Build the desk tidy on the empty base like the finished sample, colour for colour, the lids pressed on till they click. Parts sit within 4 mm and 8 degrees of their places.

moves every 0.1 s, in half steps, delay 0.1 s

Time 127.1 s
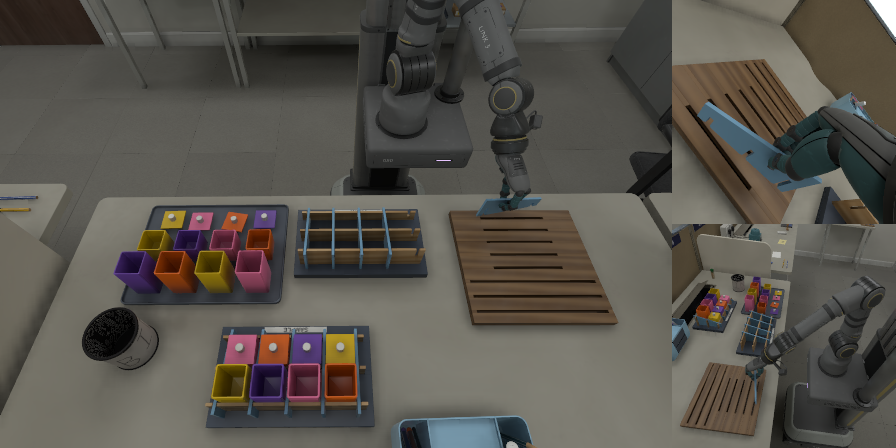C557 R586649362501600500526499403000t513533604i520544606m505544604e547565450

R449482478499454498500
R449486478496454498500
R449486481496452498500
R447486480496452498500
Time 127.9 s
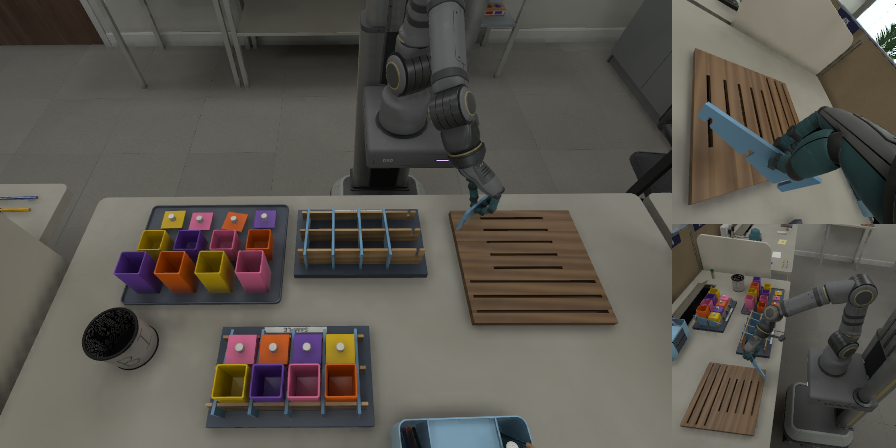C557 R568643356504600498573496432000t513533604i520544606m505544604e545565443

R447488480497454500500
R447488480499454498500
R447488480497454497500
R447488480497454497500
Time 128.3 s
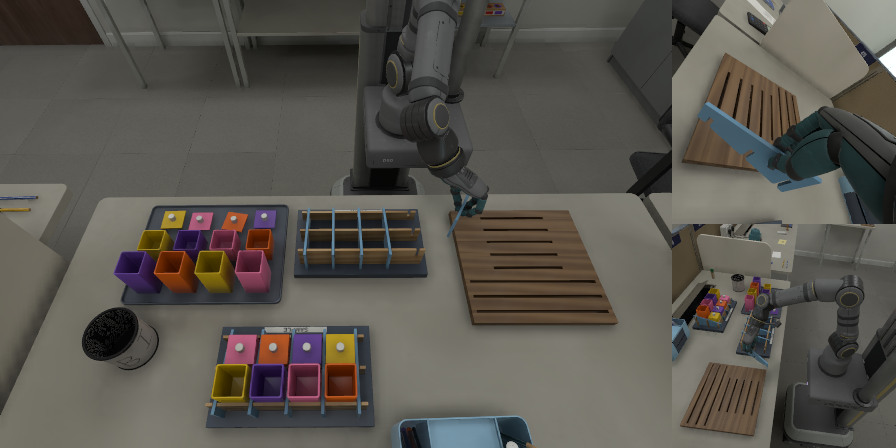C557 R559641352505600498589494455000t513533604i520544606m505544604e546567433

R447488480499454498500
R447488480499454498500
R447488480499454498500
R445490479499458498500e492536433
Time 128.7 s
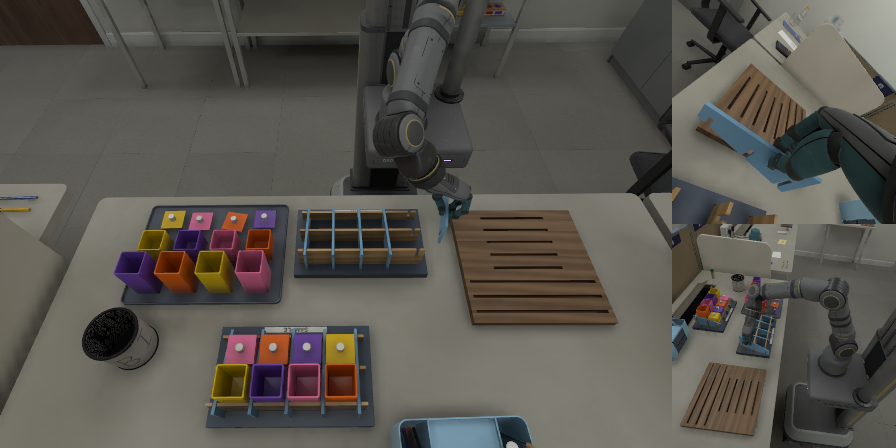C557 R551639349507600498597493478000t513533604i520544606m505544604e546570424

R445492479499464498500e490538437
R450500483499474498500
R460506485500482500500m498480486
R474510491
